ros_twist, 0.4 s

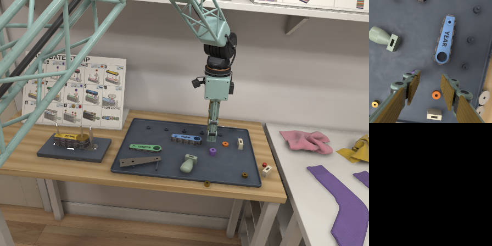R 788 -490 79, -1 -4 -100, 100 -1 -1, 51. Base. Camera -104 -395 644, 86 1 -52, 6 -100 8

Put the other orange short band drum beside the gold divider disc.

twist: {linear: {x: 0.050, y: -0.134, z: -0.025}, angular: {x: 0.11, y: 0.00, z: 0.00}}
gripper: {position: 0.051}
cmd_vel: {linear: {x: 0.000, y: 0.000}, angular: {z: 0.000}}
